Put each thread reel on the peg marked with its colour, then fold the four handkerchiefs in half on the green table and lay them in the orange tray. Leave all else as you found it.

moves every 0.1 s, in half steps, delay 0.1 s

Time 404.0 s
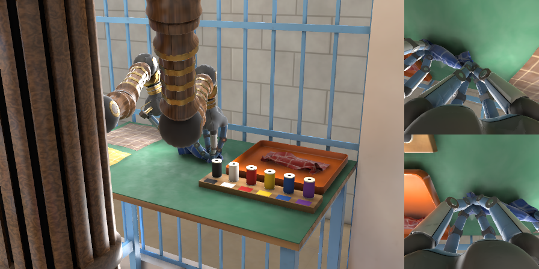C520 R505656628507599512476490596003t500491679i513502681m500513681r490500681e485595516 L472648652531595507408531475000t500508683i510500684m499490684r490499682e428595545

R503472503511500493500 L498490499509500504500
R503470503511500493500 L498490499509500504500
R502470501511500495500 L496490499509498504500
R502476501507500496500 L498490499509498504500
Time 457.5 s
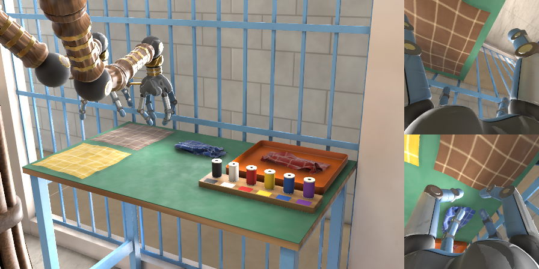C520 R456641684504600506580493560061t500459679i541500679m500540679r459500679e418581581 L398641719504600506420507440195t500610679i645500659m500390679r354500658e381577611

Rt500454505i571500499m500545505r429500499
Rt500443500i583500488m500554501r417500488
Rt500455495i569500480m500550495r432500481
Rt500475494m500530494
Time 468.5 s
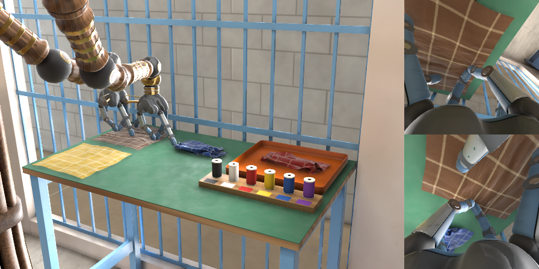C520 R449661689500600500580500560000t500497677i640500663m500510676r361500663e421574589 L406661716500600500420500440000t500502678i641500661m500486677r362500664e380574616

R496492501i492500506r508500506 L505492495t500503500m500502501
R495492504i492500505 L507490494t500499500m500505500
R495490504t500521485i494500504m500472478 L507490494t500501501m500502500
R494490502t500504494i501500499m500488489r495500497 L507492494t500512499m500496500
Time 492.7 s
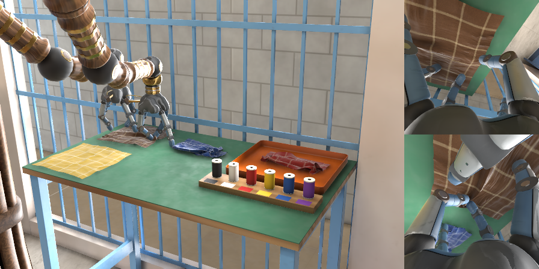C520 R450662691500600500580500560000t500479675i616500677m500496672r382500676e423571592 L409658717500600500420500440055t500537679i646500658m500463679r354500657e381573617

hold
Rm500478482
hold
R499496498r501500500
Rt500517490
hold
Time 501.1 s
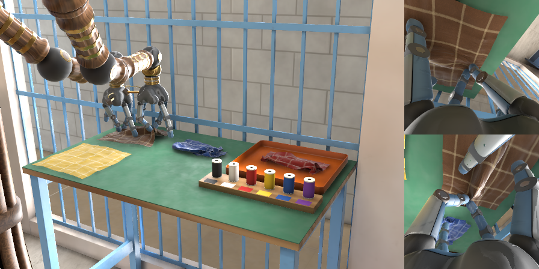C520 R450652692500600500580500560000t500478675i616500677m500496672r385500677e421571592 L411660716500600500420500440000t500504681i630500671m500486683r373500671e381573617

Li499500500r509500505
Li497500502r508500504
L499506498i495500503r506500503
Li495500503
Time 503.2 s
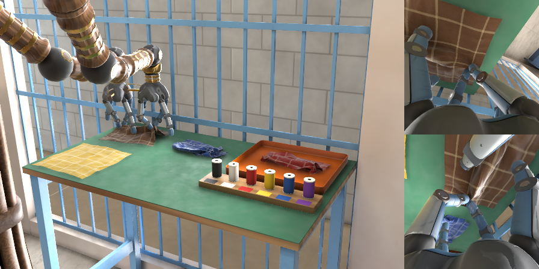C520 R450650693500600500580500560000t500478675i616500677m500496672r385500677e422570592 L411655717500600500420500440000t500504681i616500677m500486683r384500677e382573616

R502488501 L502476499
R502484501503500497500 L502474499503500497500
R502480501505500496500 L502474501505500496500e510494497
R502478501507500496500 L503474503505500496500
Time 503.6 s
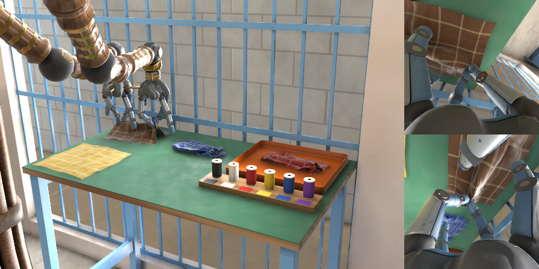C520 R451647694501600502580498560000t500478675i616500677m500496672r385500677e421572591 L411650717501600502420502440000t500504681i616500677m500486683r384500677e383573614

R504474505507500496500 L505470505507500496500
R504476505507500496500 L503472503507500496500
R504476505507500496500 L503474503507500496500
R503476503507500494500 L501474504509500495500
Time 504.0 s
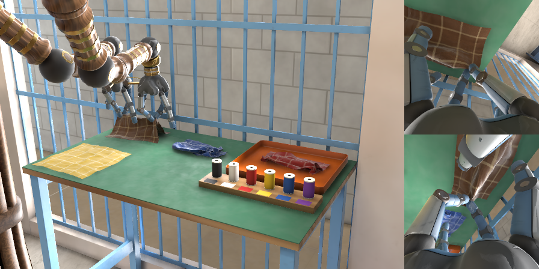C520 R452642696504600508580492560000t500478675i616500677m500496672r385500677e419574589 L413644719504600507420508440000t500504681i616500677m500486683r384500677e384574611

R503476503509500494500 L503472503509500495500
R504476505509500495500 L503472503507500494500
R505474505507500496500 L503472503507500494500
R505476505507500496500 L503474503507500496500
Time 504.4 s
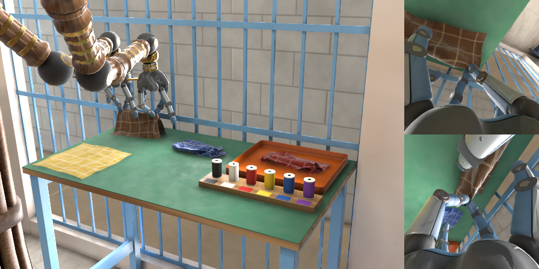C520 R453636698509599514579484559000t500478675i616500677m500496672r385500677e418576587 L413637721509599514421516441000t500504681i616500677m500486683r384500677e384575609

R505476505507500496500 L503474503509500495500
R505474505509500495500 L503472503509500495500
R503476503509500494500 L503474503507500496500e507496496
R503480503507500496500 L503476503507500496500e508494498
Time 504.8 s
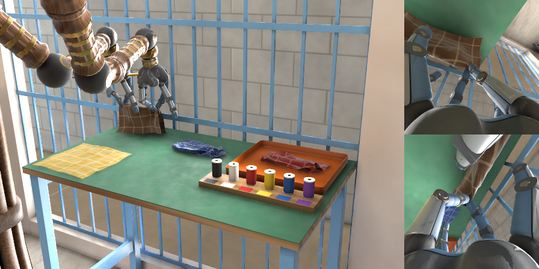C520 R455632700512597520579479558000t500478675i616500677m500496672r385500677e418577585 L414632722512597520421521442000t500504681i616500677m500486683r384500677e384576606

R503482503505500496500 L502480501505500496500
R502488501503500497500 L502486499503500497500
R500492500 L502490499
R500494500502500499500 L500492500502500499500
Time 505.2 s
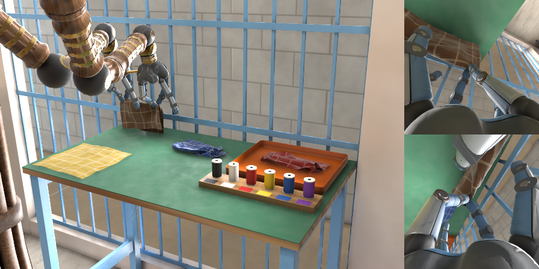C520 R455629701514596523578475557000t500478675i616500677m500496672r385500677e417578585 L415629723514596523422525443000t500504681i616500677m500486683r384500677e384576605

hold
hold
hold
hold
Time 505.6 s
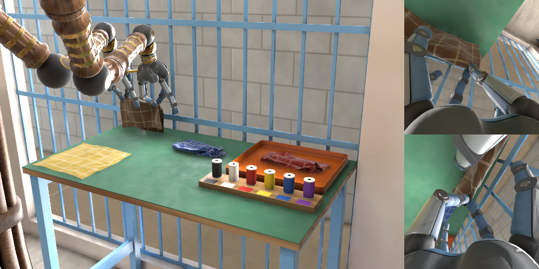C520 R455628701514596524578475557000t500478675i616500677m500496672r385500677e417578585 L415628723514596523422525443000t500504681i616500677m500486683r384500677e384576605

hold
hold
hold
hold
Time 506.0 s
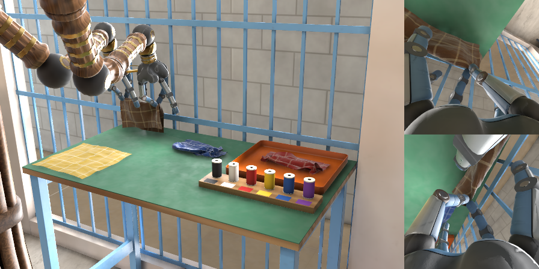C520 R455628701514596524578475557000t500478675i616500677m500496672r385500677e417578585 L415628723514596523422525443000t500504681i616500677m500486683r384500677e384576605

hold
hold
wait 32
R499500496 L499502496
R499504496 L499504496
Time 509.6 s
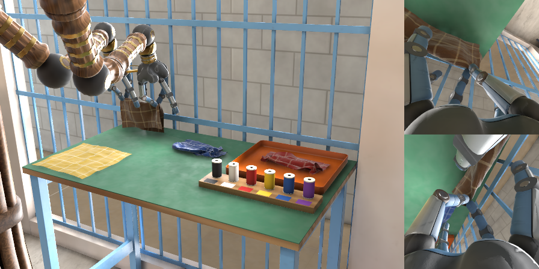C520 R455628701514596524578475557000t500478675i616500677m500496672r385500677e417578584 L415628723514596523422525443000t500504681i616500677m500486683r384500677e384576605

R499508496 L498506494
R499512496 L498510492
R499516496 L496514493
R499518496 L494516491
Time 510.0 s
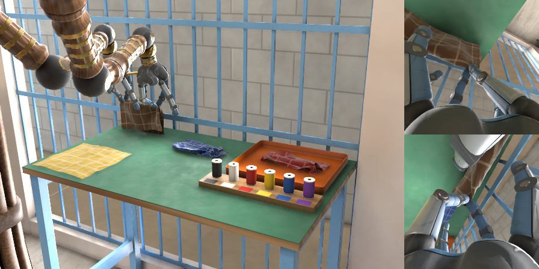C520 R455631701514596524578475557000t500478675i616500677m500496672r385500677e417579584 L415631722514596523422525443000t500504681i616500677m500486683r384500677e383578604

R496520493 L493516489
R495522489 L492518488
R494520487 L492518486
R492520486498500501500 L491518484498500501500
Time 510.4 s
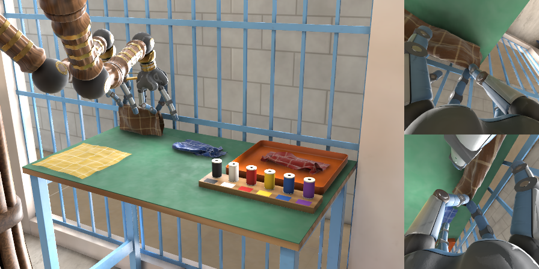C520 R454636699514596523578475557000t500478675i616500677m500496672r385500677e417580582 L413635720514596524422525443000t500504681i616500677m500486683r384500677e380580602

R489520482 L490520480
R488520480499500502500 L488520480498500501500
R490520478499500502500 L488520480499500502500
R490520478498500501500 L488520478497500503500
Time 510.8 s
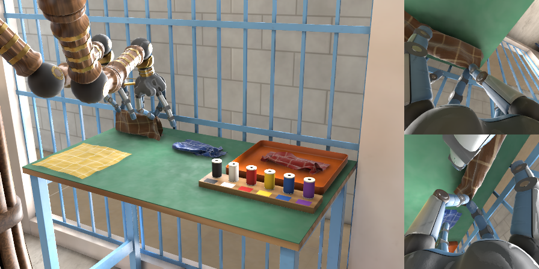C520 R452641695513597522578476558000t500478675i616500677m500496672r385500677e416583578 L410640716513597522422524443000t500504681i616500677m500486683r384500677e377583599

R488520480498500501500 L488520478e496504493
R488520480497500503500 L488520478498500501500
R490522478 L488520478498500501500
R488520478498500501500 L488520478498500501500
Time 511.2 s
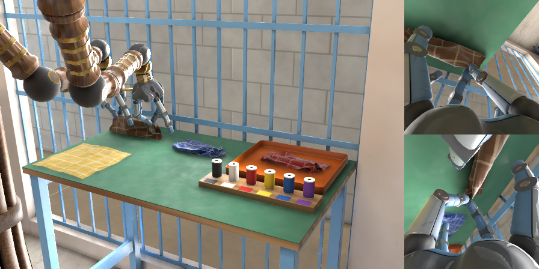C520 R449647691512597520579479558000t500478675i616500677m500496672r385500677e416585575 L408645712512597520421522442000t500504681i616500677m500486683r384500677e375586596

R487518481498500501500 L488520480496500501500
R488520478 L488522480
R490520480497500503500 L490520480497500503500
R491518482497500503500 L490516480
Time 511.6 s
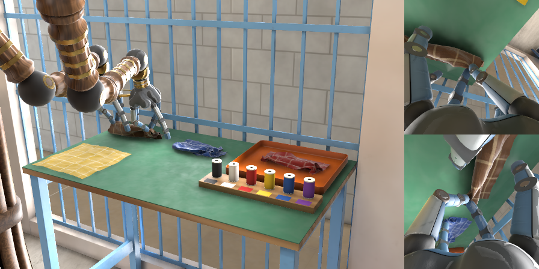C520 R447651687511598518579480558000t500478675i616500677m500496672r385500677e415587572 L405650708511598518421519441000t500504681i616500677m500486683r384500677e372588594

R491516482497500503500 L491514482497500503500
R490514480497500503500 L489514482495500504500
R491510484495500504500 L491512484494500502500
R489510484495500504500 L491512484494500502500
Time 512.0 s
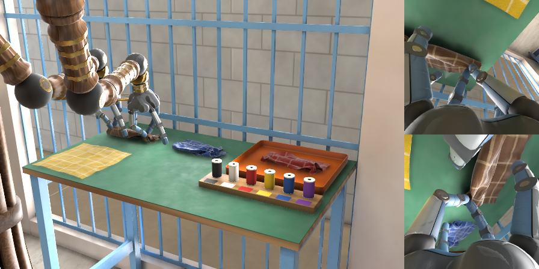C520 R444655683508599515579484559000t500478675i616500677m500496672r385500677e415588570 L403654703509599514421516441000t500504681i616500677m500486683r384500677e370589592

R490510486495500504500 L491510484495500504500
R491512484494500502500 L491510484495500504500
R492510486495500504500 L492510486495500504500
R492508486495500504500 L492508486495500504500e507496502
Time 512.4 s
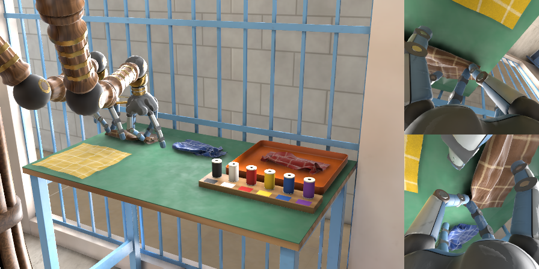C520 R442658680506599511580488559000t500478675i616500677m500496672r385500677e415588570 L401656701506599511421512440000t500504681i616500677m500486683r384500677e369590592

R494506487495500504500 L492508486497500503500e507496502
R494506487 L494506487497500503500
R495504491498500501500 L495504491
R496504493498500501500 L496504493498500501500
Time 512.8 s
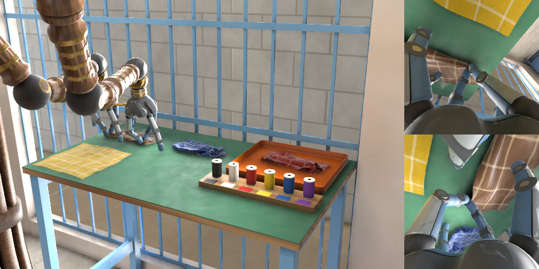C520 R441659677505600508580491560000t500478675i616500677m500496672r385500677e415589569 L400658698505600508420509440000t500504681i616500677m500486683r384500677e369590592

hold
hold
hold
hold
R499498498
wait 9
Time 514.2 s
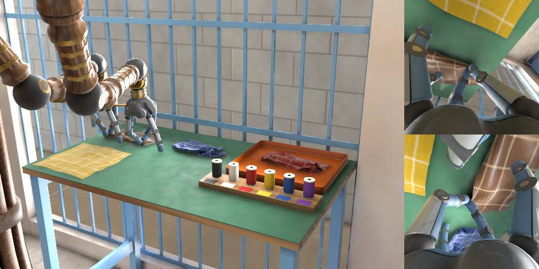C520 R441660677505600508580492560000t500478675i616500677m500496672r385500677e415589569 L400658698505600507420508440000t500504681i616500677m500486683r384500677e369590592

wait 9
Lt500470481m500545466
Rt500510493i507500497m500490490r493500497 Lt500485492i506500497m500533476r494500497
Rt500497499i517500491m500517502r483500491 Lt500504497i520500489m500504491r483500491
Rt500486503i525500484m500533506r474500484 Lt500529498i519500489m500481496r478500487
Rt500482505i522500484m500540508 Lt500535498i520500486m501472499r481500487
Rt500487504i514500488r485500489 Li514500489m501475501r486500489
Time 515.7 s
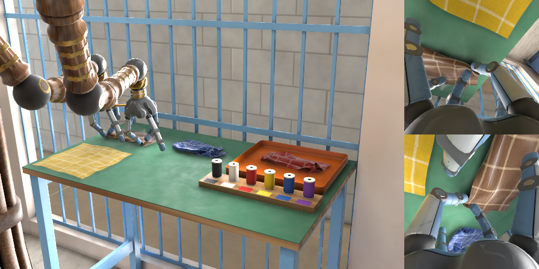C520 R441660677505600508580492560037t500467678i639500663m500523676r361500664e415589569 L400659698505600507420508440035t500527679i636500665m500473679r363500665e369590592

Ri507500494 Lt500511499m500489500r491500492
Rt500499500 Lt500502500i505500496
hold
Lm500501500
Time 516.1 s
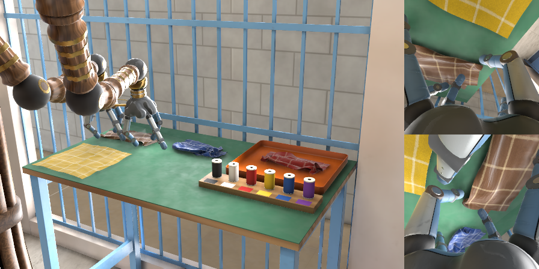C520 R441660677505600508580492560057t500462679i646500657m500538679r355500659e415589569 L400659698505600508420508440057t500538679i646500657m500462679r355500658e369590592

Lr499500500
hold
hold
hold
hold
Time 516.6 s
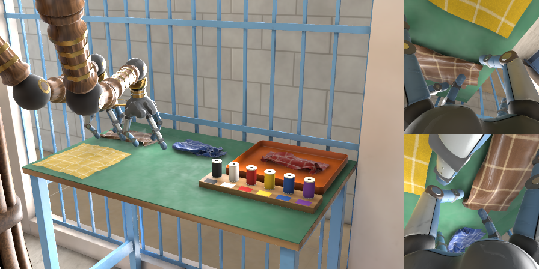C520 R441660677505600508580492560057t500462679i646500657m500538679r355500659e415589569 L400659698505600508420508440056t500538679i646500657m500462679r354500658e369590592

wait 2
R499496498498500501500 L500496500
R499494498 L500494500498500501500
R498490501499500502500 L501492502497500503500
R498488501497500503500 L502490501497500503500
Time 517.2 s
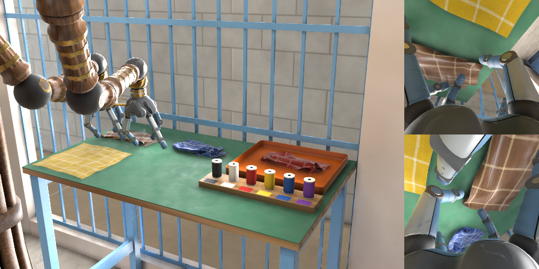C520 R441659678504600507580493560057t500462679i646500657m500538679r355500659e415588571 L400658699504600506420507440056t500538679i646500657m500462679r354500658e370589593

R498488501497500503500 L503488503497500503500
R498488501496500501500 L501488502497500503500
R500486500496500501500 L501488502496500501500
R499486498497500503500 L501490504496500501500
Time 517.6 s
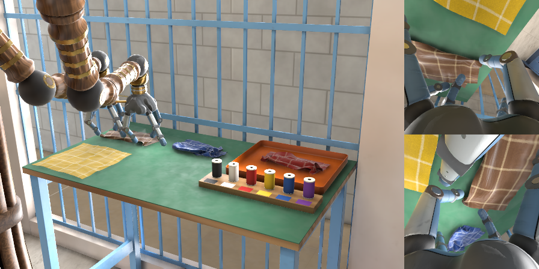C520 R440656678502600504580496560057t500462679i646500657m500538679r355500659e415586573 L400656699502600503420504440056t500538679i646500657m500462679r354500658e373587596

R498488499497500503500 L501490504497500503500
R498488501495500504500 L501490502497500503500
R500488500 L501490502
R500490500498500501500 L500492500498500501500
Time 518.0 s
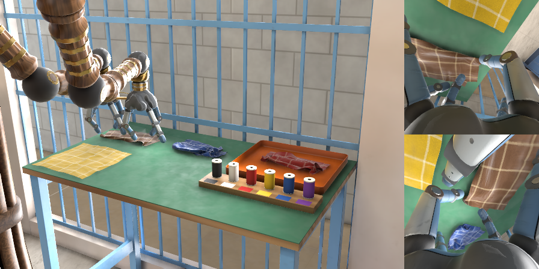C520 R440654678500600501580500560057t500462679i646500657m500538679r355500659e415584576 L400654701500600501420501440056t500538679i646500657m500462679r354500658e375585598

hold
L501498498
hold
hold
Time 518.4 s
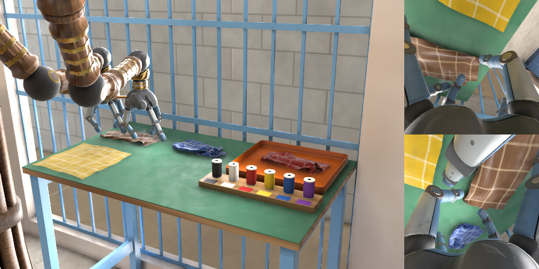C520 R440654678500600500580500560057t500462679i646500657m500538679r355500659e415584576 L401654701500600500420500440056t500538679i646500657m500462679r354500658e375585599

R498500499500502500500 L498500501500502500500
R496502501498504501500 L497502503499504502500
R495504504498506501500 L496504507499506502500
R493506506499508502500 L492506510498508501500
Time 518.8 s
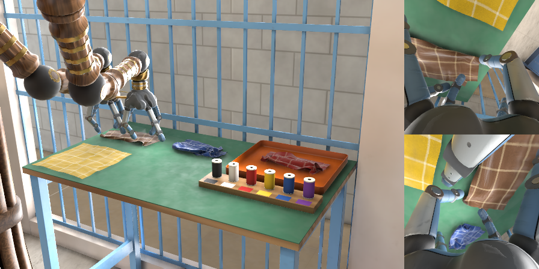C520 R439655679500600499582501557057t500462679i646500657m500538679r355500659e415583578 L400655702499600499418499443056t500538679i646500657m500462679r354500658e375584601

R493506506497508503500 L492506510496508501500
R493506506496508501500 L492506510496506501500
R493506506498508501500 L494506510498508501500
R493506504499506502500 L494506510499508502500
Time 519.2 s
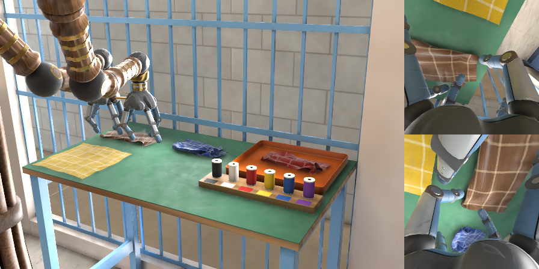C520 R438656681498600497585503552057t500462679i646500657m500538679r355500659e415581581 L398656705498600496415497447056t500538679i646500657m500462679r354500658e375583605

R495506504499506502500 L496506507499506502500
R496508501 L497506505
R498508499500502500500 L498508501500502500500
R499508498 L499508498
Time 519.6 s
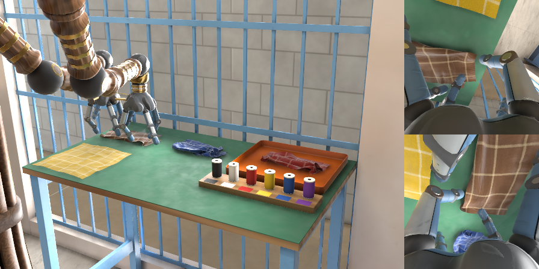C520 R437658682497600495587505550057t500462679i646500657m500538679r355500659e415579583 L398658706497600495413495450056t500538679i646500657m500462679r354500658e375582608

R499508498 L499508496
R499508498 L499508496
R501504498 L499506498
R501502498 L501504498
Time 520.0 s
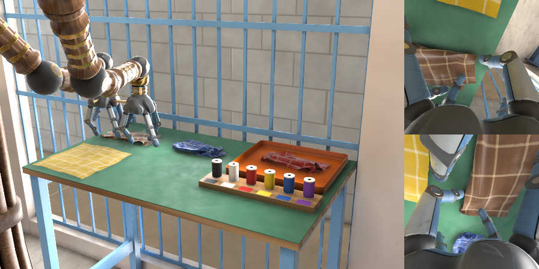C520 R437660682497600496587505550057t500462679i646500657m500538679r355500659e416579583 L398661706497600495413495450056t500538679i646500657m500462679r354500658e375582608

R499500496500502500500 L502502499500502500500
R496498495500504500500 L502498501500504500500
R496500493500506500500 L502498501500506500500
R496500493500508500500 L503498503500508500500m500499501
